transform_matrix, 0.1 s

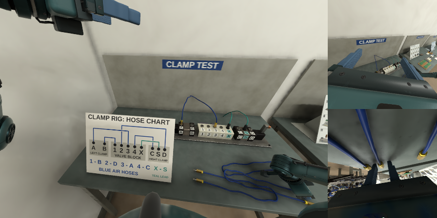R 237 -621 16, -25 -68 -69, 94 -35 0, 29. L 441 67 601, 67 -72 -18, -74 -68 -3, 110. Base. Camera 116 -7 578, 81 -7 -58, -9 -100 0
right matrix: 0.237 0.938 -0.252 0.237 0.648 -0.346 -0.678 -0.621 -0.723 -0.003 -0.690 0.016; gripper: 0.029
left matrix: 0.102 -0.736 0.670 0.441 -0.151 -0.677 -0.720 0.067 0.983 -0.028 -0.180 0.601; gripper: 0.110
base: 0.000 0.000 0.000

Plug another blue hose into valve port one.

right matrix: 0.233 0.938 -0.258 0.236 0.655 -0.347 -0.671 -0.620 -0.719 -0.012 -0.695 0.015; gripper: 0.000
left matrix: 0.102 -0.736 0.670 0.441 -0.152 -0.677 -0.720 0.066 0.983 -0.028 -0.181 0.602
